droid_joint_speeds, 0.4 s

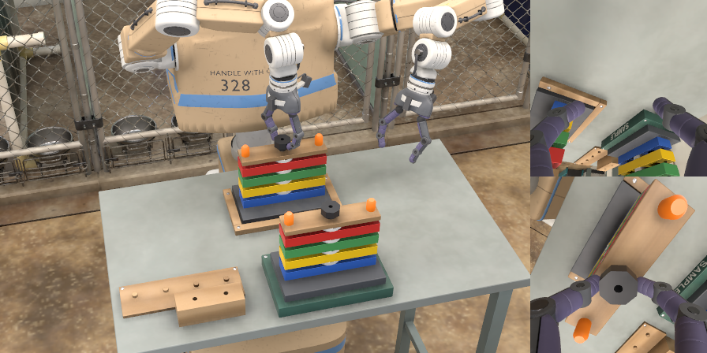R joints 138 -10 -102 86 -71 47 157, 318 3 1049, 0 0 -100, 86 52 0, 30, tips 0 -24 145, 0 23 145. L joints 134 65 -110 133 -67 19 18, 346 275 995, 23 -33 -91, 82 58 0, 70, tips 0 44 146, 0 -43 147. Torso joints 446. Base. Camera 1748 -357 2168, -75 17 -64, 22 97 -1

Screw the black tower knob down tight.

[0.00, 0.02, 0.01, 0.02, 0.02, -0.01, -0.02, 0.76, 0.000, -0.073, 0.030, 0.000, 0.102, 0.050, 0.00, 0.00, 0.00, 0.00, 0.00, 0.00, 0.00, 0.45, 0.000, 0.000, 0.000, 0.000, 0.000, 0.000, 0.000, 0.000, 0.000, 0.000]
